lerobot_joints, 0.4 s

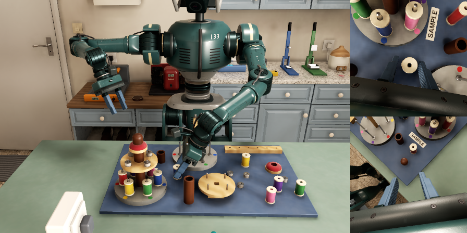R joints 116 91 -114 124 -78 66 -25, 382 -313 190, 27 39 -88, 82 -57 0, 45. L joints 76 1 -92 45 -75 59 -53, 569 -88 43, 0 -50 -87, -100 0 0, 43. Torso joints 467. Base. Camera 1435 -66 643, -91 -3 -42, -3 100 -1
{"right_j1.pos": 116.2, "right_j2.pos": 91.5, "right_j3.pos": -113.6, "right_j4.pos": 123.9, "right_j5.pos": -77.6, "right_j6.pos": 66.4, "right_j7.pos": -24.5, "right_grip.pos": 41, "left_j1.pos": 75.8, "left_j2.pos": 0.6, "left_j3.pos": -91.9, "left_j4.pos": 45.2, "left_j5.pos": -74.6, "left_j6.pos": 58.6, "left_j7.pos": -53.3, "left_grip.pos": 39, "t1.pos": 467.4, "forward.pos": 0.0, "left.pos": 0.0, "turn_left.pos": 0.0}

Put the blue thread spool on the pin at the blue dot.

{"right_j1.pos": 116.1, "right_j2.pos": 91.5, "right_j3.pos": -113.6, "right_j4.pos": 123.9, "right_j5.pos": -77.6, "right_j6.pos": 66.4, "right_j7.pos": -24.5, "right_grip.pos": 41, "left_j1.pos": 75.8, "left_j2.pos": 0.6, "left_j3.pos": -91.9, "left_j4.pos": 45.3, "left_j5.pos": -74.6, "left_j6.pos": 58.5, "left_j7.pos": -53.3, "left_grip.pos": 3, "t1.pos": 467.4, "forward.pos": -0.1, "left.pos": -0.1, "turn_left.pos": 0.0}
